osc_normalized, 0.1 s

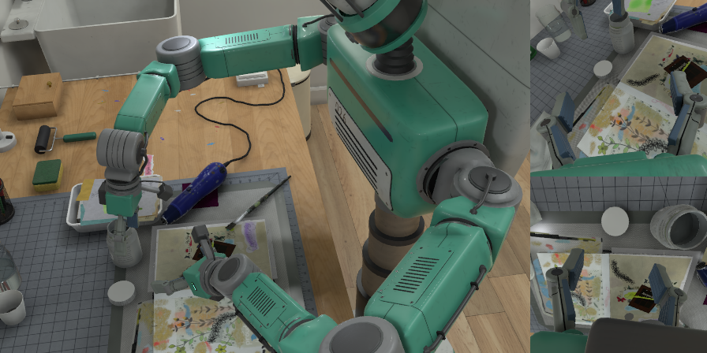R 580 -79 912, 15 5 -99, -39 -91 -10, 78. L 492 48 917, 41 -76 -50, -88 -48 0, 105. Base. Camera 530 908 1851, -19 -74 -65, -95 29 -5

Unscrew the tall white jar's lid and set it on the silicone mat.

[-0.071, -0.018, 0.038, 0.023, -0.056, -0.001, -0.34, -0.001, -0.002, 0.001, 0.000, 0.000, 0.000, -0.81, 0.000, 0.000, 0.000]
